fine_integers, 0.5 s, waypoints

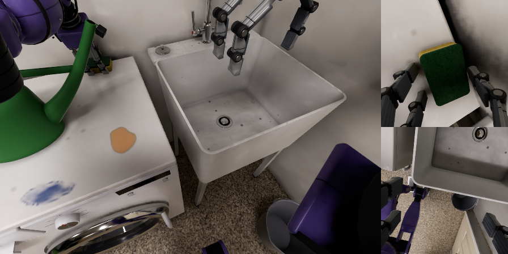R 411 -263 533, 0 0 -100, 0 -100 0, 128. L 877 71 335, 27 -6 -96, 94 -20 28, 80. Camera 195 -29 704, 54 -24 -81, -40 -92 0
41145,-26262,53288,-31411,8,-14,12793,87728,7145,33548,22657,18255,2599,7982

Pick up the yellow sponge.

41131,-26266,53286,-31409,12,-12,12796,87736,7163,33566,22661,18253,2617,4178
